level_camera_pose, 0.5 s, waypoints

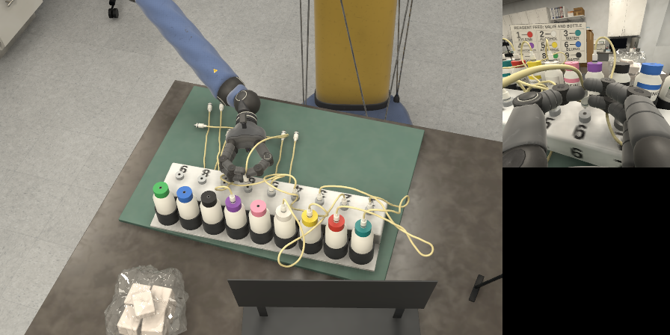R -135 1424 1158, -3 4 -100, -100 9 3, 0, tips 0 -14 157, 15 4 160, -15 13 161. Base. Camera 1548, -6 77 64, 100 8 0
R466856540497504400400509503000t500500500i500500500m500500500 B500500500

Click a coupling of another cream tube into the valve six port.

R466856539497504400400509503000t500505498i500495497m500492497 B500500501
